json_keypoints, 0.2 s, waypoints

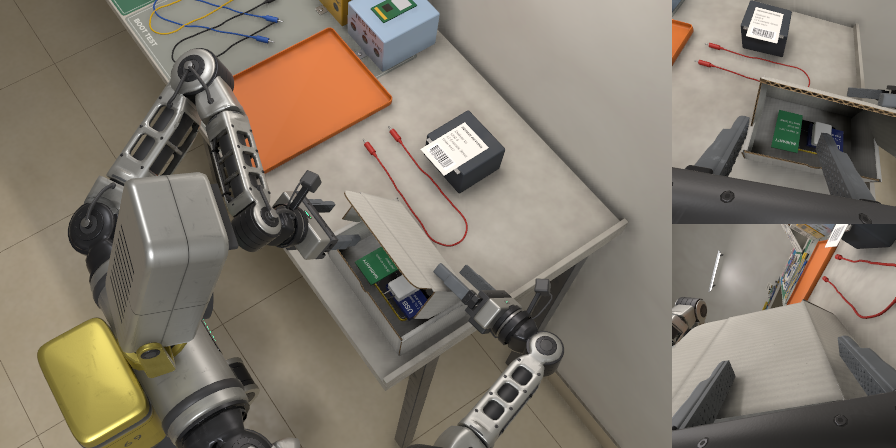R 546 -90 121, -13 99 -9, 62 1 -78, 104. L 400 64 210, 73 1 -68, 2 -100 1, 68. Base. Camera 39 -503 1450, 25 40 -88, 85 -53 0
{"right": {"points": [562.3, -208.1, 131.2, 507.7, -90.4, 169.0, 585.3, -88.8, 72.0]}, "left": {"points": [312.1, 62.5, 291.9, 400.7, 19.6, 210.2, 398.8, 108.0, 209.6]}, "base": [0.0, 0.0, 0.000]}

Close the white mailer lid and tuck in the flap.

{"right": {"points": [561.3, -208.8, 132.1, 506.6, -91.1, 169.6, 584.4, -89.6, 72.9]}, "left": {"points": [304.3, 24.6, 327.1, 387.0, -30.5, 240.0, 386.6, 79.8, 239.8]}, "base": [0.4, -0.1, 0.000]}
